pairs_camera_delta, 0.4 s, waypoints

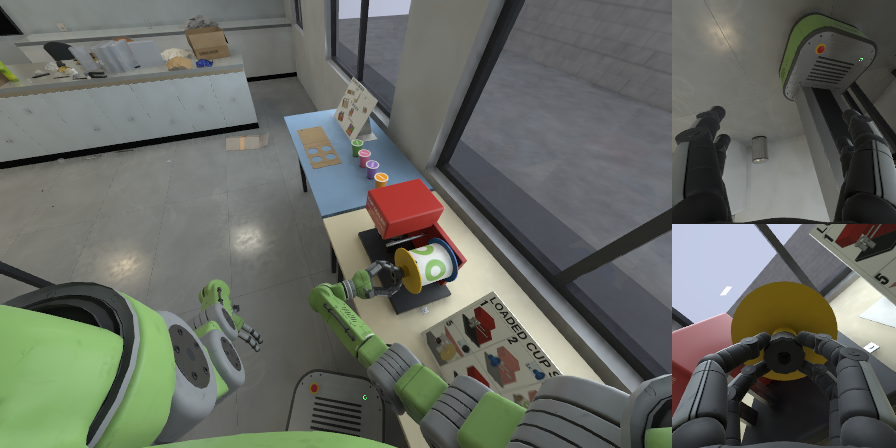R 198 171 758, 95 -25 19, 23 97 9, 28, tips 18 -22 146, 18 22 146, -18 22 146, -18 -23 146. L -368 474 856, 22 92 31, 98 -21 -6, 126, tips 18 74 147, 18 -74 147, -18 -74 147, -18 74 147. Base. Camera 1651, 0 -62 -78

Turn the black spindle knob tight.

R: position x=-2 y=-1 z=+1 rotation rx=+52.9 ry=-13.9 rz=+10.5 grip=-15 thumb thumb_x=+0 thumb_y=+12 thumb_z=-4 index index_x=+0 index_y=-17 index_z=-6 middle middle_x=+0 middle_y=-19 middle_z=-7 ring ring_x=+0 ring_y=+20 ring_z=-7 | L: position x=+0 y=+0 z=+0 rotation rx=-0.1 ry=+0.0 rz=+0.0 | base forward=+0 left=+0 turn_left=+0.0
